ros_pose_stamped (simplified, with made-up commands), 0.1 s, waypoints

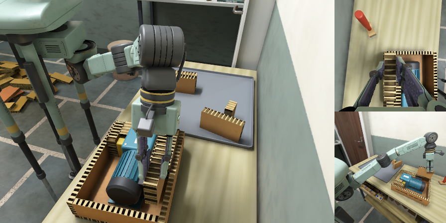R 589 -583 1103, -5 -31 -95, -99 17 0, 28. Base. Camera 630 -869 1490, -4 77 -63, 100 4 0
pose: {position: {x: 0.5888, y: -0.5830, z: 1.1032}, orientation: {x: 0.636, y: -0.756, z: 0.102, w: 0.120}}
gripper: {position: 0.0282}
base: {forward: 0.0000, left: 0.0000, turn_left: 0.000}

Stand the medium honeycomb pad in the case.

pose: {position: {x: 0.5893, y: -0.5834, z: 1.0899}, orientation: {x: 0.641, y: -0.750, z: 0.103, w: 0.123}}
gripper: {position: 0.0226}
